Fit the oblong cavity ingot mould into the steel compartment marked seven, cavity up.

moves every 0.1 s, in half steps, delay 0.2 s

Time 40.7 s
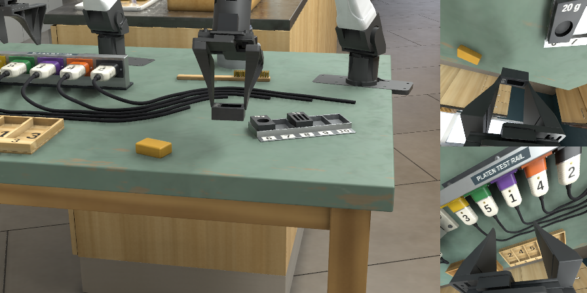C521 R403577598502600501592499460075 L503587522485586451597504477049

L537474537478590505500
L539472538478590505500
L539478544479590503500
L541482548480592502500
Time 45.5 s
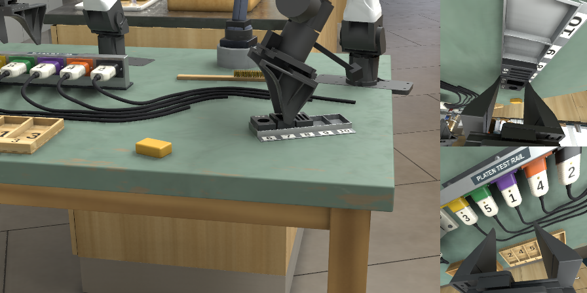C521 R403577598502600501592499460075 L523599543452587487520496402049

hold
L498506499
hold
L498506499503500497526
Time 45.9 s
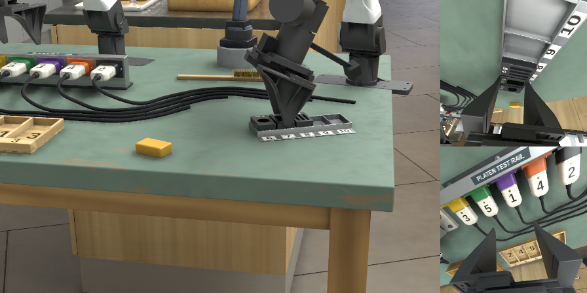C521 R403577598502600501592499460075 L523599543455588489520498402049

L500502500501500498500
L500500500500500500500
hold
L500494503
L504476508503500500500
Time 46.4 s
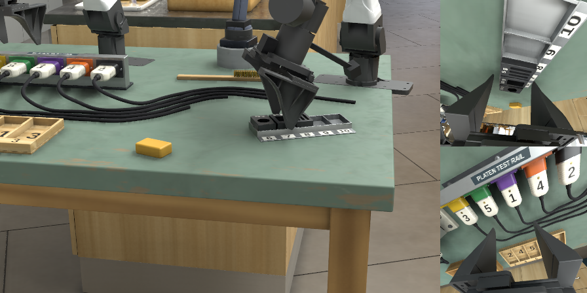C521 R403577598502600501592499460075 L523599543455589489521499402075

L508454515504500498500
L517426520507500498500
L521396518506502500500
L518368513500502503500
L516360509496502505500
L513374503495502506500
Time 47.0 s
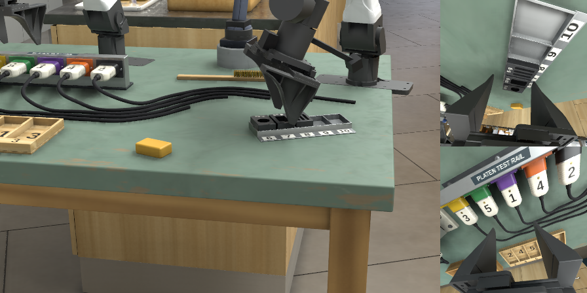C521 R403577598502600501592499460075 L525594545456590492521501402075

L508398499492502506500
L506428500
hold
hold
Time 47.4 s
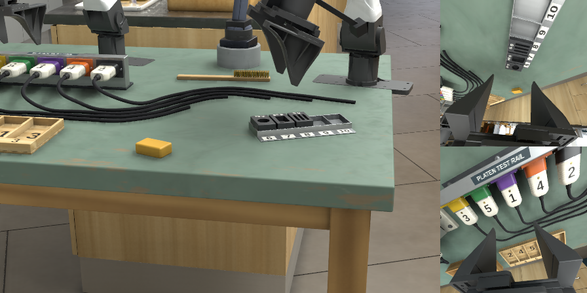C521 R403577598502600501592499460075 L526578544454588488520498402075

L504478501
hold
hold
hold
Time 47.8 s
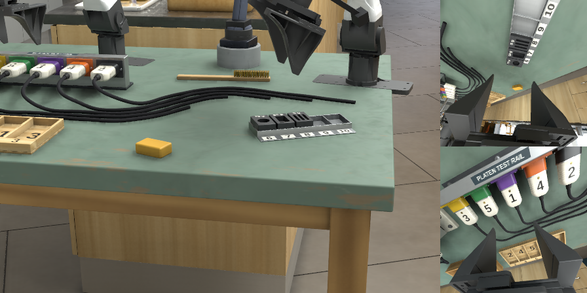C521 R403577598502600501592499460075 L526576544454588489520498402075

hold
hold
hold
hold
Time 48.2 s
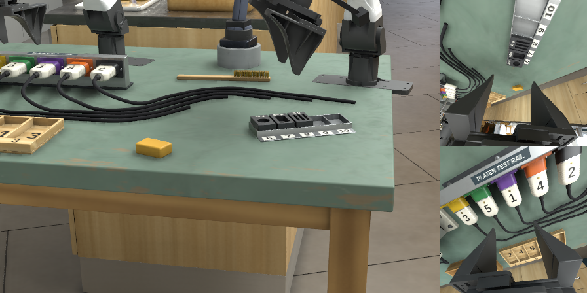C521 R403577598502600501592499460075 L526576544454588489520498402075

hold
hold
hold
hold
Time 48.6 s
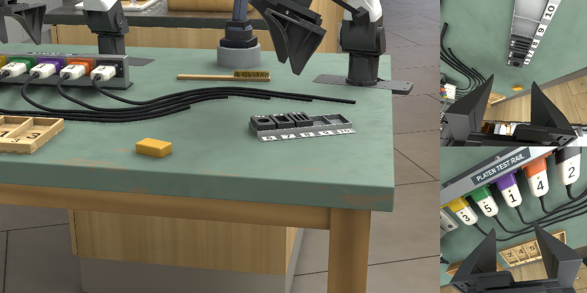C521 R403577598502600501592499460075 L526576544454588489520498402075

done
